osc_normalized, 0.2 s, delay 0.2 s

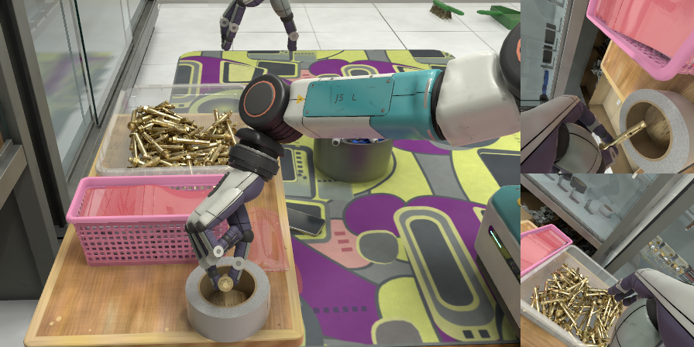R 608 -137 257, 0 0 -100, 100 0 0, 93, tips 15 -10 122, 21 103 119, 4 105 123, -13 105 119, -28 101 98. L 661 257 95, -22 52 -83, -97 -18 14, 0, tips 16 -45 121, 16 -65 122, 7 -34 71, -7 -28 64, -17 -31 57. Camera 650 750 585, -4 -83 -56, -100 5 1

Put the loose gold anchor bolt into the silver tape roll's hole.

[0.000, 0.000, 0.000, 0.000, 0.000, 0.000, -1.00, 0.000, 0.000, 0.000, 0.000, 0.000, 0.000, 0.000, 0.000, 0.000, 0.000, 0.000, 0.000, 0.000, 0.000, 0.000, -0.004, -0.034, -0.092, 0.000, 0.000, 0.000, 1.00, 0.000, 0.000, 0.000, 0.000, 0.000, 0.000, 0.000, 0.000, 0.000, 0.000, 0.000, 0.000, 0.000, 0.000, 0.000]
